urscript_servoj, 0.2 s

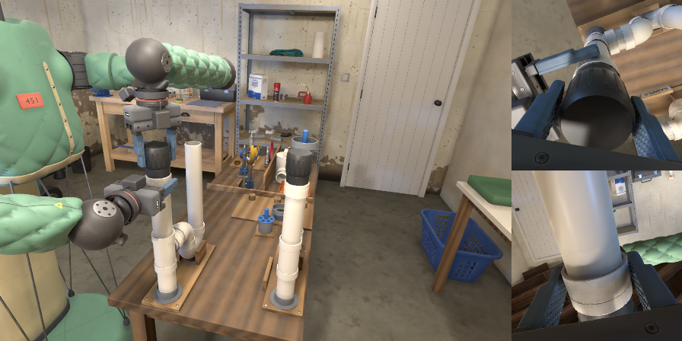R joints 97 70 -120 121 15 39 -123, 620 -193 355, 5 100 -4, -100 5 0, 60. L joints 92 11 -83 105 93 -96 -121, 619 -195 416, 0 0 -100, 57 82 0, 63. Torso joints 762. Base. Camera 946 -785 655, -15 91 -38, 98 18 5
servoj([1.6958, 1.2187, -2.1024, 2.1083, 0.2540, 0.6751, -2.1463]) # right
rq_move(117) # right
servoj([1.6003, 0.1871, -1.4521, 1.8290, 1.6238, -1.6836, -2.1052]) # left
rq_move(108) # left
set_torso([0.762])
set_base([0.000, 0.000, 0.0000])

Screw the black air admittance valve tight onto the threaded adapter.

servoj([1.6993, 1.2129, -2.1056, 2.1023, 0.2457, 0.6925, -2.1377]) # right
rq_move(56) # right
servoj([1.6016, 0.1864, -1.4495, 1.8261, 1.6271, -1.6866, -2.1308]) # left
rq_move(84) # left
